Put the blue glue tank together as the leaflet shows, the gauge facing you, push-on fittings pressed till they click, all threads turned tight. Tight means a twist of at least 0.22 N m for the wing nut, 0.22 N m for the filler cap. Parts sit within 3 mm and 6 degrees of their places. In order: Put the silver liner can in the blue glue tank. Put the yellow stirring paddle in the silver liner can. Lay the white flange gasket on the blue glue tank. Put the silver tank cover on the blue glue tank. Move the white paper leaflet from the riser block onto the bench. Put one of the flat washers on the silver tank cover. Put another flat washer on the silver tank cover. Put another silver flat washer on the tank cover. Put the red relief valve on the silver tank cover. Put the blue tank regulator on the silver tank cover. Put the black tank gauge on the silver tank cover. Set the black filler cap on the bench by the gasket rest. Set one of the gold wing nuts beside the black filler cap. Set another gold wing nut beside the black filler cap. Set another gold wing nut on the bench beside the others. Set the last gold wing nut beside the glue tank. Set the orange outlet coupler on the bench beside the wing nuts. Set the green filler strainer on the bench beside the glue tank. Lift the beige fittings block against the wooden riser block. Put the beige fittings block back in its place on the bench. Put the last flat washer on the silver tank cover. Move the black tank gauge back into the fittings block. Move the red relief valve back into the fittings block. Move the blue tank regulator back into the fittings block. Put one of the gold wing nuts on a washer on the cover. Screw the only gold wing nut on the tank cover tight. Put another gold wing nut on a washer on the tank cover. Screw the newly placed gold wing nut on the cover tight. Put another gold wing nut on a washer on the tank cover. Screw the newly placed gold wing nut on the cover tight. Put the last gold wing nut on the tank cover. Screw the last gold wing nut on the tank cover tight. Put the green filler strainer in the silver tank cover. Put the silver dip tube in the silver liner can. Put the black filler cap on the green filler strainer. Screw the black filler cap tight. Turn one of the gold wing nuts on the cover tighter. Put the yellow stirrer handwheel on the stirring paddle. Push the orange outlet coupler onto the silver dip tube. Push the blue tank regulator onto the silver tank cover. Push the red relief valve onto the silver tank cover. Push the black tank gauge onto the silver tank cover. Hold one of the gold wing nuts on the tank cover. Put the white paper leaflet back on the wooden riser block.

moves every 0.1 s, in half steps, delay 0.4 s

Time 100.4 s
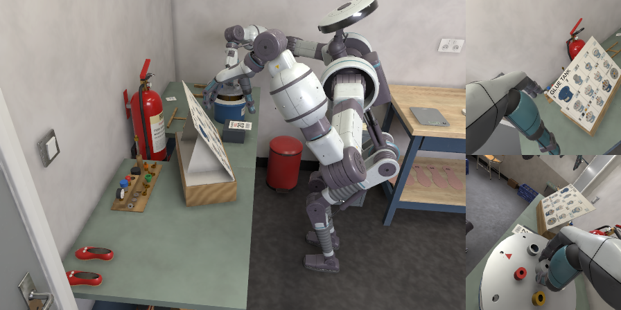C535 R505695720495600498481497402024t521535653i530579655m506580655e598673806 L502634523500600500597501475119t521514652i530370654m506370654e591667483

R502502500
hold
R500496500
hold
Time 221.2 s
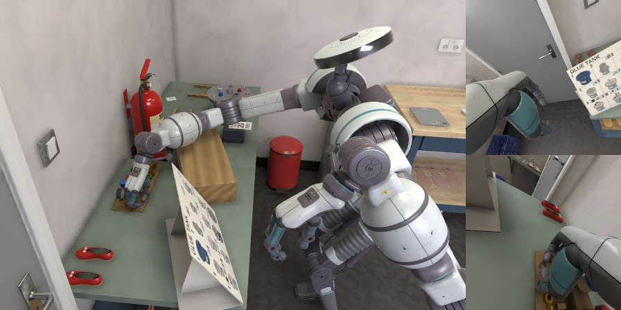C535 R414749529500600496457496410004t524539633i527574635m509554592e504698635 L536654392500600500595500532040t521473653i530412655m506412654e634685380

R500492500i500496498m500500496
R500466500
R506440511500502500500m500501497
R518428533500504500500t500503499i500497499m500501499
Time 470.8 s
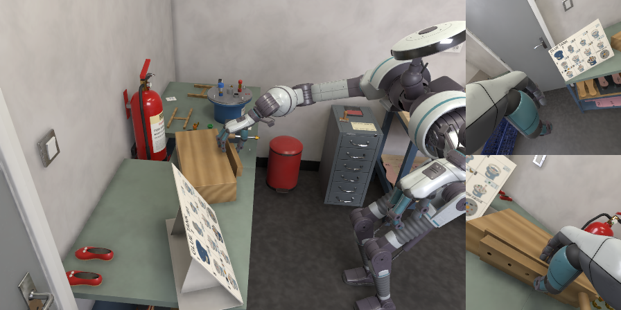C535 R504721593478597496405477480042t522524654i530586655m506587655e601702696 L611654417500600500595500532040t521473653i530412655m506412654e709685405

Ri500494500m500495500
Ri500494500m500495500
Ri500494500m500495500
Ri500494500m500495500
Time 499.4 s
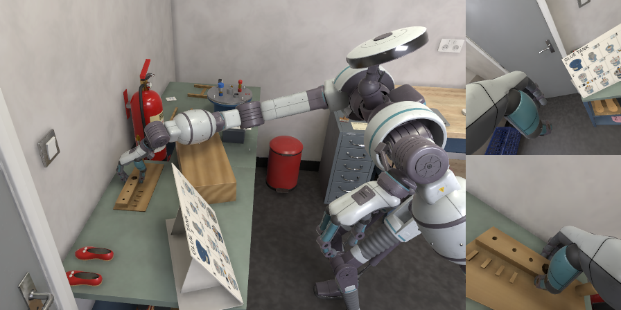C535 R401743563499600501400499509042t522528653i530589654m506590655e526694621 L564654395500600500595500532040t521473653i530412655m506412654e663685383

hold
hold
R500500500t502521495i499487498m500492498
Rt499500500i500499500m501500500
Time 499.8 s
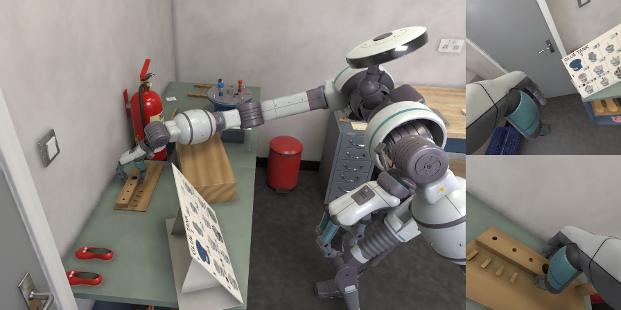C535 R401743563499600501400499509042t522528653i530589654m506590655e526694621 L564654395500600500595500532040t521473653i530412655m506412654e663685383

Ri500501500m500501500
Rt499500500
Rt500501500i500501500m500501500
Rt500500499i500501500m500501500
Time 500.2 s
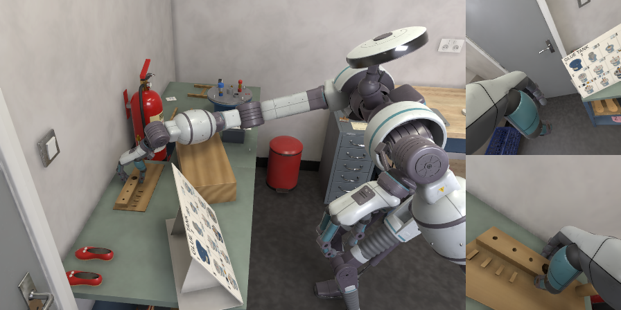C535 R401743563499600501400499509042t522527653i530590654m506590655e526694621 L564654395500600500595500532040t521473653i530412655m506412654e663685383

Rt500496499i500505500m500505500
Rt500491499i500510500m500509500
Rt500491500m500507500
Rt500495500i500504500m500503500
Rt500499500
Rt500501500i500498500m500499500
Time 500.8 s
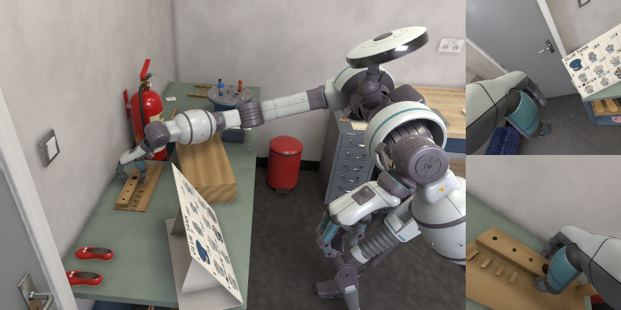C535 R401743563499600501400499509048t522524653i530593654m506593655e526694621 L564654395500600500595500532040t521473653i530412655m506412654e663685383

R500490500
R500474500
R500462500
R500458500
R500458500
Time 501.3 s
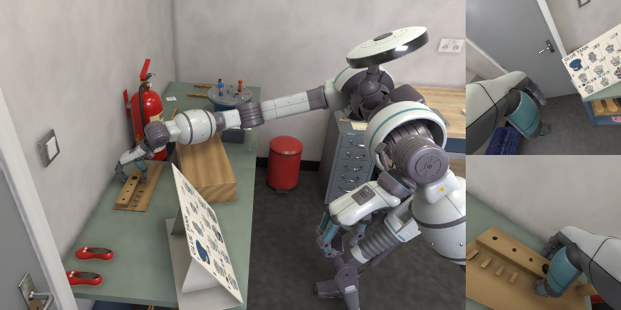C535 R401743563500600501400499509063t522517653i530600654m506599655e526694621 L564654395500600500595500532040t521473653i530412655m506412654e663685383

R500458500
R500470500
R500484500
hold
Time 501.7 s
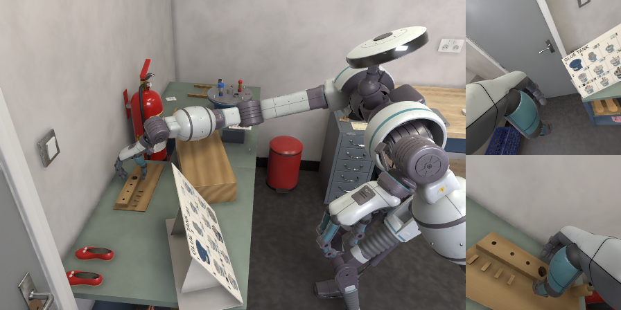C535 R401737563499600501400499509061t522517653i530599654m506599655e525692622 L564654395500600500595500532040t521473653i530412655m506412654e663685383

hold
hold
Ri499501501m500499499
Rt500493502i498509502m500486494
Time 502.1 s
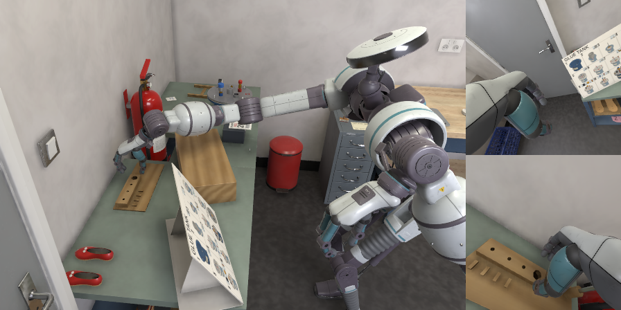C535 R401730563499600501400499509061t522517653i530599654m506599655e524690622 L564654395500600500595500532040t521473653i530412655m506412654e663685383

Rt500482501i495519501m501468476
Rt500475500i493522499m502460454
Rt500476497i493521496m502471449
Ri496513497m502487463
Rt500493498m501497483
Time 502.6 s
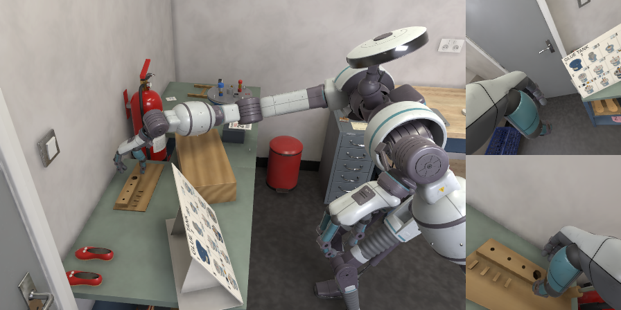C535 R401730563500600501400499509064t521514654i529605656m506591651e524690622 L564654395500600500595500532040t521473653i530412655m506412654e663685383

Rm500499494
Rm500500498
hold
hold
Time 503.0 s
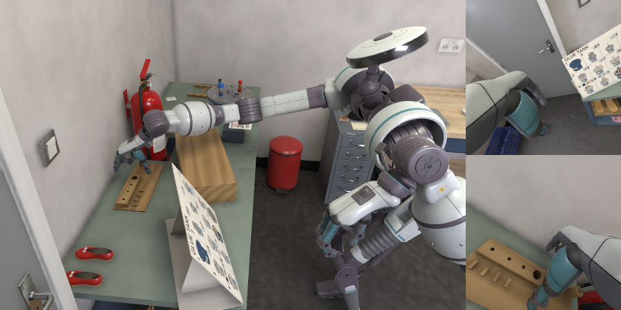C535 R401730563500600501400499509084t521488652i522629653m509555596e524690622 L564654395500600500595500532040t521473653i530412655m506412654e663685383

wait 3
R510474501t500509502i500491502
R524448503500498500500t500512502i500487502
R548426508501494502500t500514501i500485501e507486555
R570424512500492500500t500512500i500488500e517492573
R586426519500492500500t500510500i500489500e521496580
R594436521499492498500t500510500i500490498e527502579
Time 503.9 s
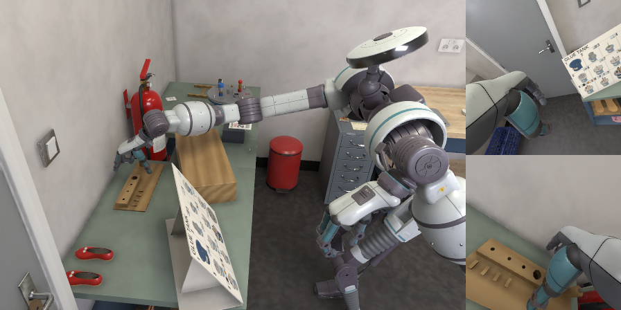C535 R402729563500600501400500509084t521487652i522628653m509554593e525690623 L564654395500600500595500532040t521473653i530412655m506412654e663685383

R596446525499490498500t500509498i500489492e532506578
R598452528499488498500t501510492i502490487e533502577
R600458532499486498500t502511485i503491483e537502580
R603460537499486498500t502510482i502491488e542500580
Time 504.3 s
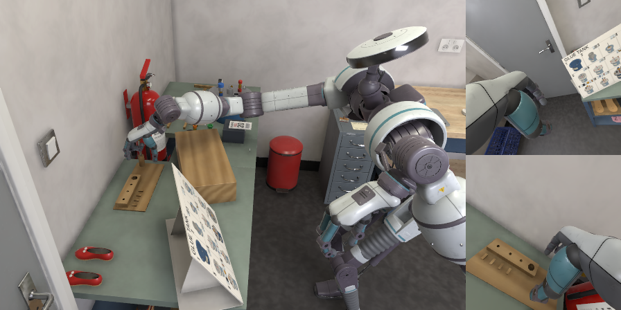C535 R414714565498600502400498505058t521504653i522610655m509554593e528688637 L564654395500600500595500532040t521473653i530412655m506412654e663685383

R604470541501484497500t502507487i502491494e546502580
R604474543501482497500t500507494i501490499e551498581
R605482545498482496500t500508498i501495500e557496583
R604486548498482496500t500506500i500500499
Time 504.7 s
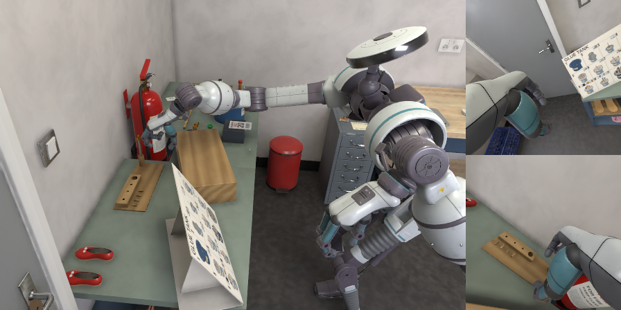C535 R434704571496600501400497497037t523517646i524595641m509554593e535689653 L564654395500600500595500532040t521473653i530412655m506412654e663685383

R603492551499482498500t501503498i501495497m500500498
R601496554499482498500t500499500i500498500m499500500
R600502557499482498500t500501500m500500501
R599508560499482498500t500503501m500500501
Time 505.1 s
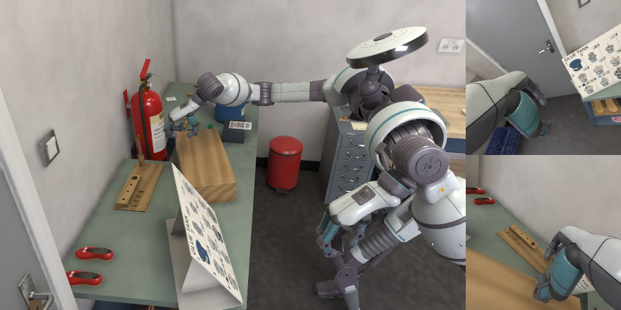C535 R455698579496600501401496485022t524527634i525584636m509554593e546689670 L564654395500600500595500532040t521473653i530412655m506412654e663685383

R598516562499484498500t500503499i500497499e604474586
R595522564499486498500t501510496i502490496m500500496e611458585
R591528566498488496500t500502500i500501500m500500499
R587534566498488496500m500500501
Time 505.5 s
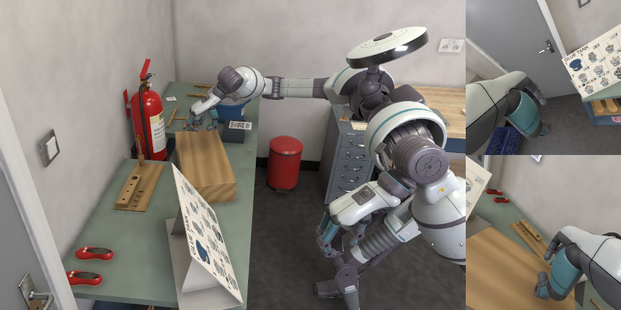C535 R474697589495600500403496475018t524530633i526582634m508554592e561688688 L564654395500600500595500532040t521473653i530412655m506412654e663685383

R583540568499490498500
R580546568499492498500
R576554568499494498500
R571560566499494498500
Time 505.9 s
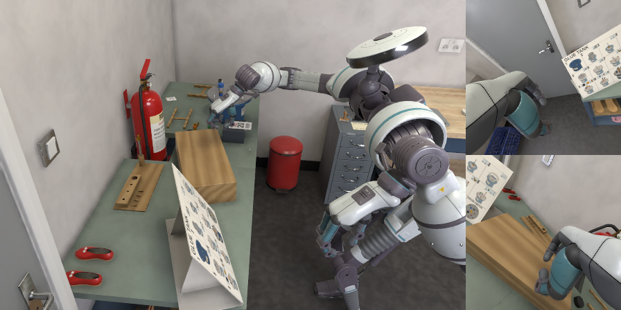C535 R493701601495600499407495465010t525536631i527577633m508554591e584681705 L564654395500600500595500532040t521473653i530412655m506412654e663685383

R564570563
R558578560
R547586552
R537590543
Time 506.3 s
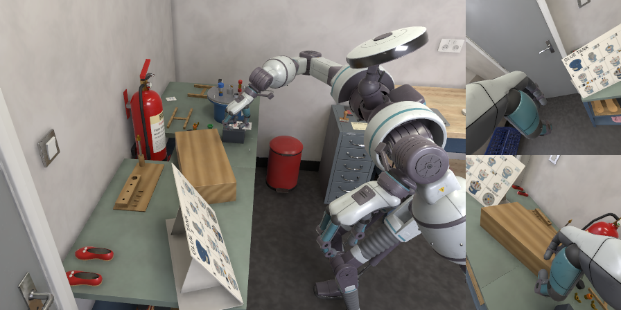C535 R512711616496600499409496458014t525534633i526583635m508554593e610663718 L564654395500600500595500532040t521473653i530412655m506412654e663685383

R523580529
R510560515500498500500
R503532505
hold
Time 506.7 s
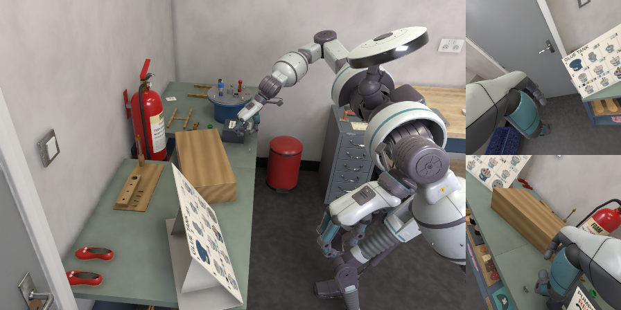C535 R524726628496600499410496457014t524534633i526583635m508554593e626641721 L564654395500600500595500532040t521473653i530412655m506412654e663685383

hold
hold
hold
hold
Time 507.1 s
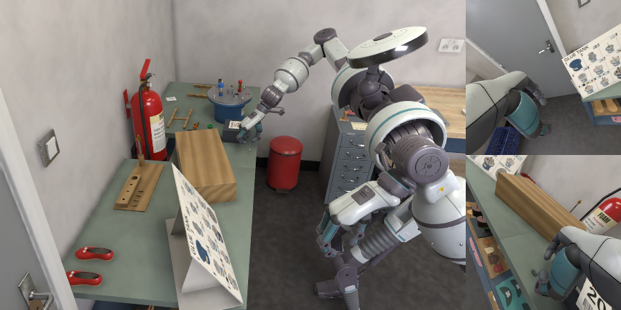C535 R527739632496600498410496456014t524534633i526583635m508554593e626640721 L564654395500600500595500532040t521473653i530412655m506412654e663685383

R499500498
hold
R499500498
hold
hold
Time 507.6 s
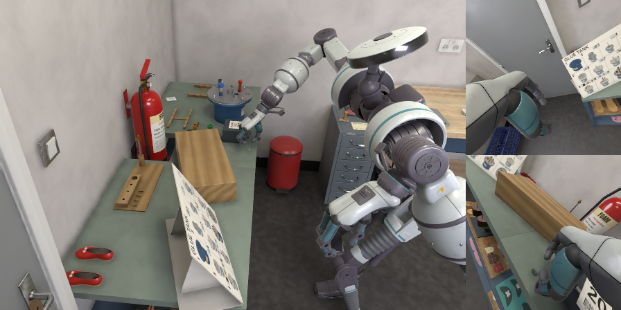C535 R527739632496600498410496456014t524534633i526583635m508554593e626640721 L564654395500600500595500532040t521473653i530412655m506412654e663685383

R500514491
R499528482
R499534482
R499532489
R499528494
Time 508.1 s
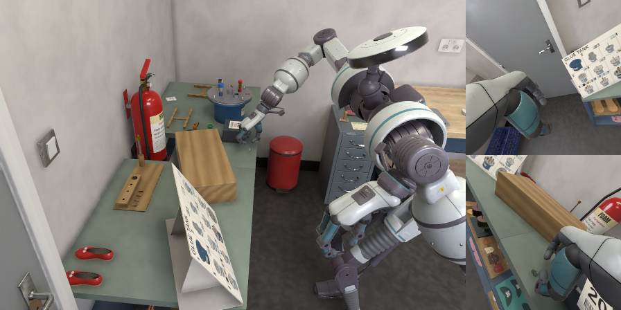C535 R527739632496600498410496456014t524534633i526583635m508554593e626640721 L564654395500600500595500532040t521473653i530412655m506412654e663685383

R499522498
R496512500
R491506500
R489500501
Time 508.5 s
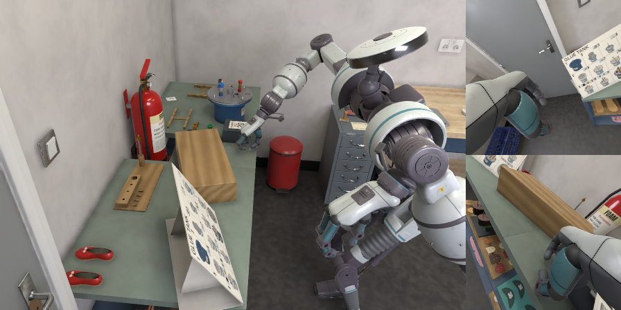C535 R527745629496600498410496456014t524534633i526583635m508554593e623647721 L564654395500600500595500532040t521473653i530412655m506412654e663685383

R490494503
R495480507
R502466512
R506458515
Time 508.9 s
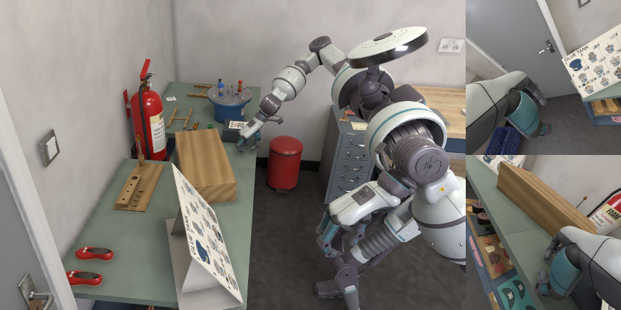C535 R526748629496600498410496456014t524534633i526583635m508554593e622650721 L564654395500600500595500532040t521473653i530412655m506412654e663685383

R508460514
R505474509
hold
hold
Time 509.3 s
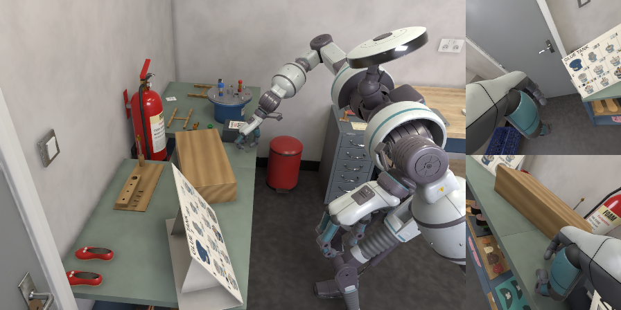C535 R525743631496600498410496456014t524534633i526583635m508554593e623647721 L564654395500600500595500532040t521473653i530412655m506412654e663685383

hold
hold
R500520500
R498538501
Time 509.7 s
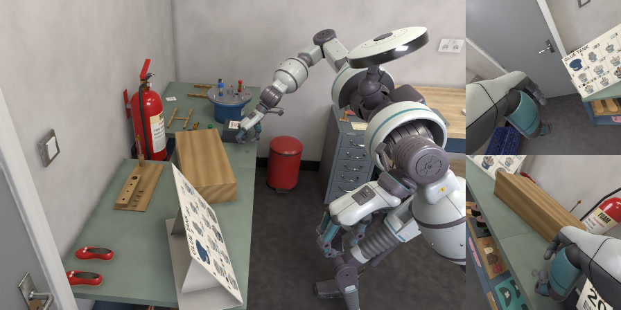C535 R526739632496600498410496456014t524534633i526583635m508554593e626641721 L564654395500600500595500532040t521473653i530412655m506412654e663685383

R498548501
R498542501
R502534499
R502522499
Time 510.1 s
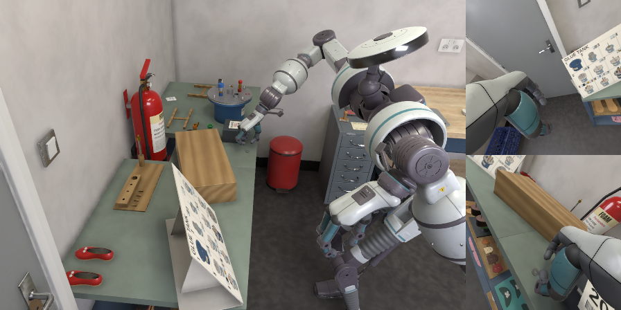C535 R526741632496600498410496456014t525534633i526583635m508554593e625642721 L564654395500600500595500532040t521473653i530412655m506412654e663685383

R500510500
R500504500
hold
hold
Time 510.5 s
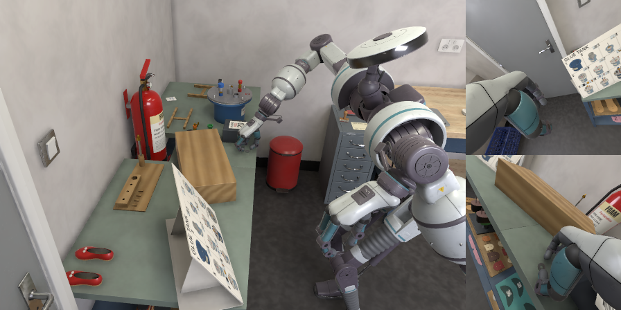C535 R525749632496600498410496456014t524534633i526583635m508554593e623648721 L564654395500600500595500532040t521473653i530412655m506412654e663685383

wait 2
R500502500
hold
R500502500
R500502500
Rt500502500i500499500
R500502500t500505500i501495500
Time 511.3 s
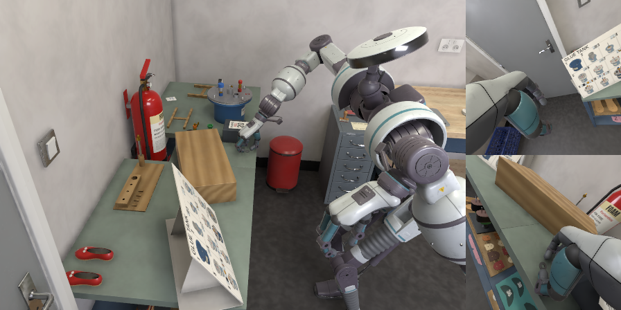C535 R526750632496600498410496456014t524534633i526583635m508554593e623649721 L564654395500600500595500532040t521473653i530412655m506412654e663685383

hold
Ri500495500
Ri500495500
Ri500495500
Rt500501500i501495500
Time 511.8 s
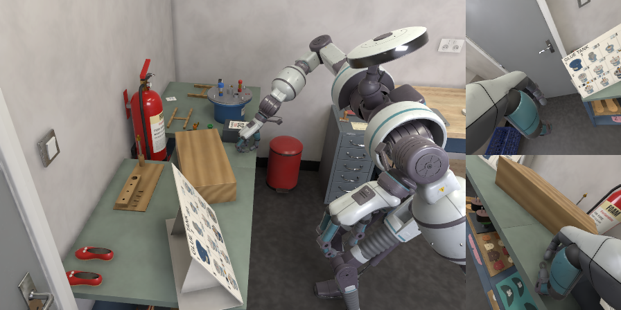C535 R526751632496600498410496456012t525536633i526582635m508554593e623649721 L564654395500600500595500532040t521473653i530412655m506412654e663685383

Rt500503500i501495500
Rt500499500i500500501
Rt500501499i500499499m500500499
Rt500502498i500498498m500499496
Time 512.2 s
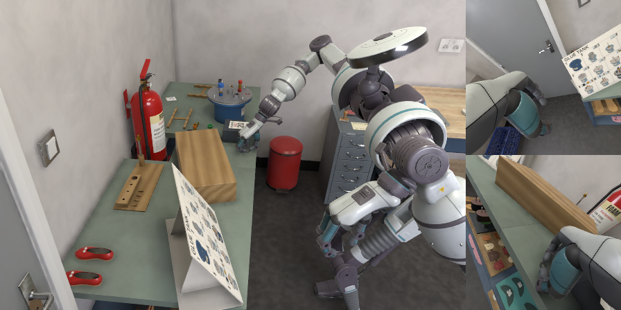C535 R526751632496600498410496456005t525539633i527574635m508554593e623649721 L564654395500600500595500532040t521473653i530412655m506412654e663685383

Rt500504498i501496498
Rt500504499m500500496
Rm500500496
Ri500496499m500500496
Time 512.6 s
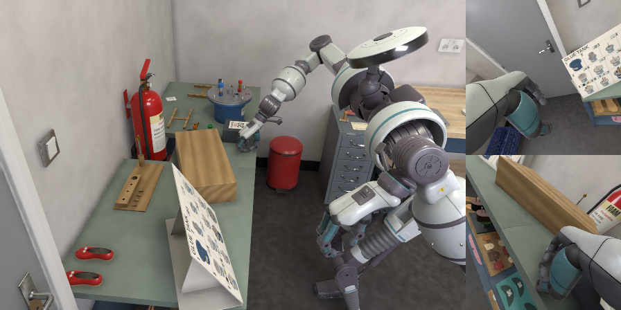C535 R526751632496600498410496456004t525539633i527573635m508554593e623649721 L564654395500600500595500532040t521473653i530412655m506412654e663685383

R500496500m500500496
R500474500499502498500m500500496
R496446500500504500500
R487416505500510500500m500501497
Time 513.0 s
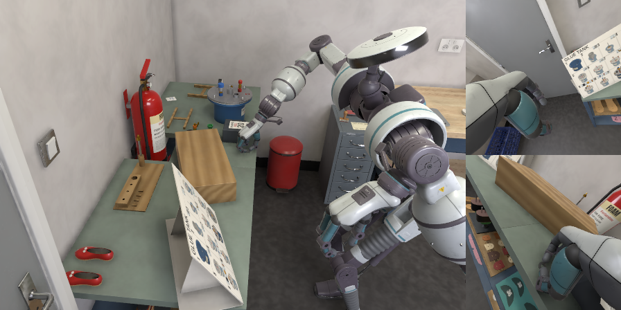C535 R526751632496600498410496456004t524539633i527573635m509554587e623649721 L564654395500600500595500532040t521473653i530412655m506412654e663685383

R476402511500516500500
R460400522500522500500
R446410534500526500500
R436422546500532500500
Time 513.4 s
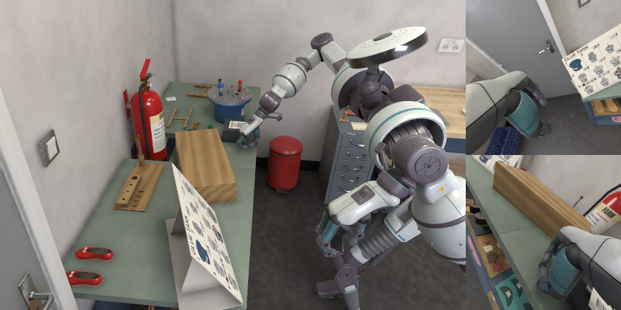C535 R525744632496600498409496458004t524539633i527573636m509554583e624646721 L564654395500600500595500532040t521473653i530412655m506412654e663685383

R436432553499536498500
R441442560500540500500
R450450562500540500500
R455454563503540501500
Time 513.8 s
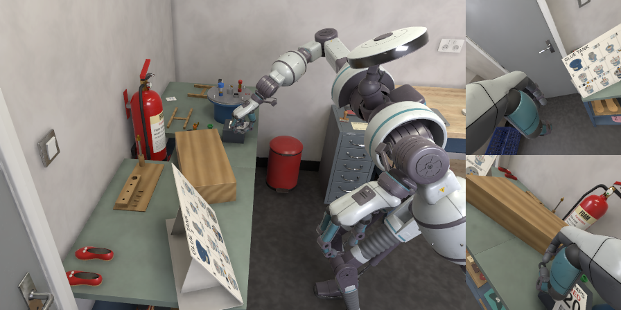C535 R518726637496600499404496471004t524539633i527573636m509555581e626640721 L564654395500600500595500532040t521473653i530412655m506412654e663685383

R459458566503540501500
R459460571503538501500
R458460578502538499500
R460460588502538499500
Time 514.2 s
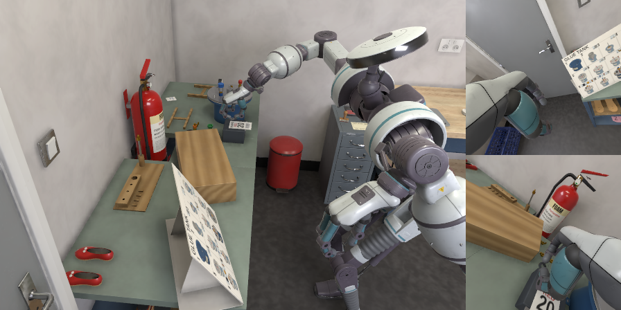C535 R505712650497600499400497501004t524539633i527573636m509555581e625642721 L564654395500600500595500532040t521473653i530412655m506412654e663685383

R462462596502536499500
R463464603503532501500
R464470604503526501500
R467478607503520501500
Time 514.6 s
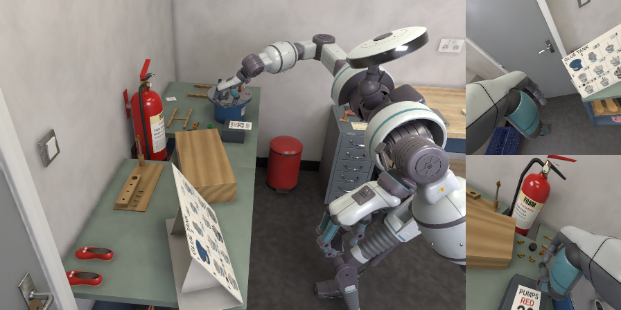C535 R497704665497600500404497528004t524539633i527573636m509555581e622646721 L564654395500600500595500532040t521473653i530412655m506412654e663685383

R467490607503514501500
R470512599
R475534582
R483552553
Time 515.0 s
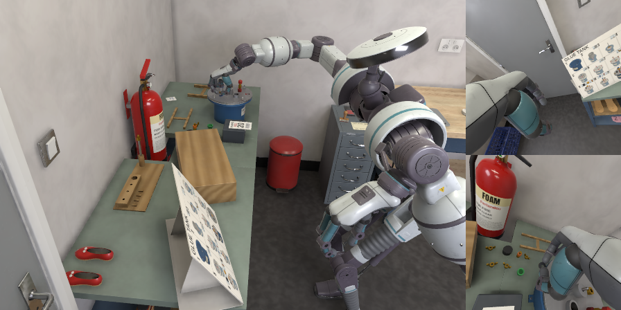C535 R489697685498600500412498547004t524539633i527573636m509555581e620648720 L564654395500600500595500532040t521473653i530412655m506412654e663685383

R493554524
R498538505
hold
hold
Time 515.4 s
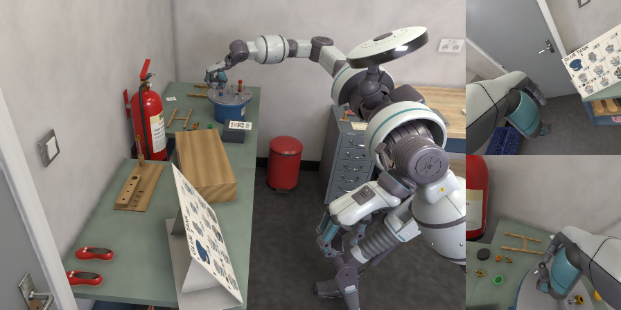C535 R484700704498600501414498551004t524539633i527573636m509555581e620649720 L564654395500600500595500532040t521473653i530412655m506412654e663685383

R500500500500500500500
hold
R503502496
R505502493
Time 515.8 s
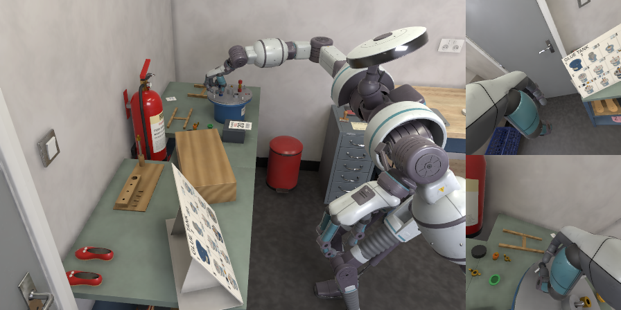C535 R483706706497600502414497551004t524539633i527573636m509555581e620649720 L564654395500600500595500532040t521473653i530412655m506412654e663685383

R505504493
R501508497
R499510503
R497512504
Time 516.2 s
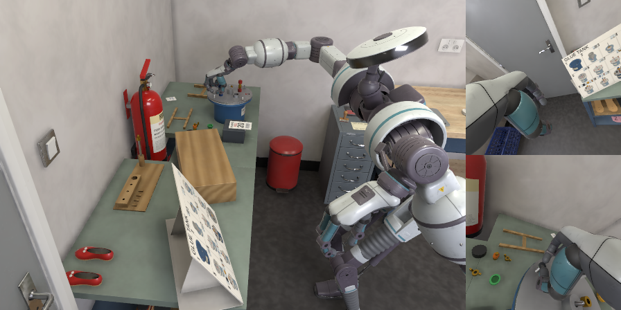C535 R483706705497600501414497551004t524539633i527573636m509555581e620649720 L564654395500600500595500532040t521473653i530412655m506412654e663685383

R497508504
R500506500
hold
hold
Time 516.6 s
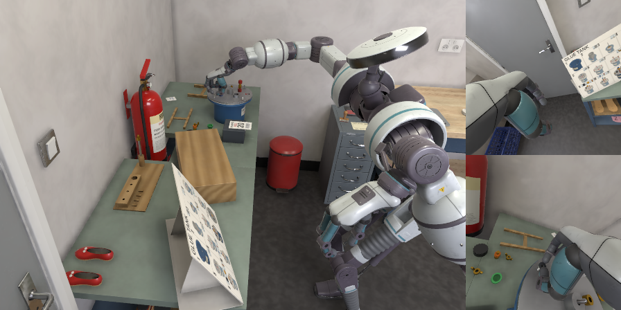C535 R484708705497600501414497551004t524539633i527573636m509555581e620649720 L564654395500600500595500532040t521473653i530412655m506412654e663685383

hold
R500508500
R500516500
R500516500
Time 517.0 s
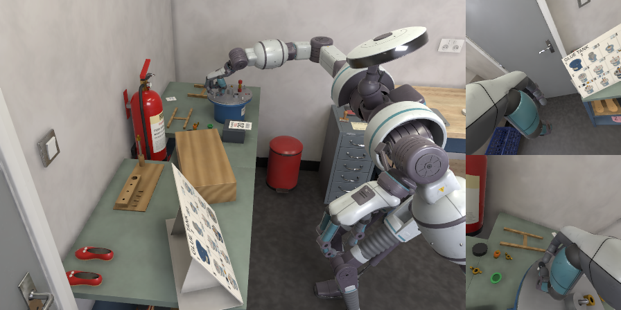C535 R484709705497600501414497551004t524540633i527573636m509555581e620649720 L564654395500600500595500532040t521473653i530412655m506412654e663685383

hold
Rt500501500i500499500
Rt500499500i500501500
hold
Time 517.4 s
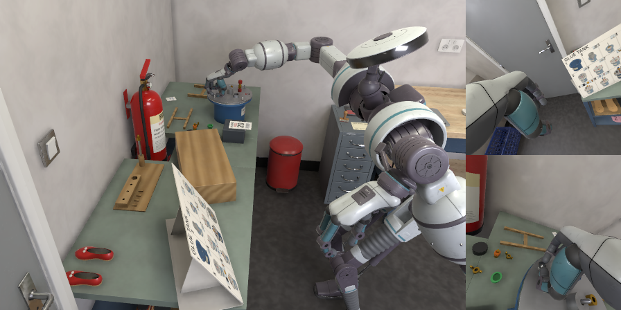C535 R484711705497600501414497551004t524540633i527573636m509555581e620649720 L564654395500600500595500532040t521473653i530412655m506412654e663685383

Rt500498500i500502500
Rt500497500i499505500m500499504
Rt500496500i499506500m500500507
Rt500498500i499505499m500500508
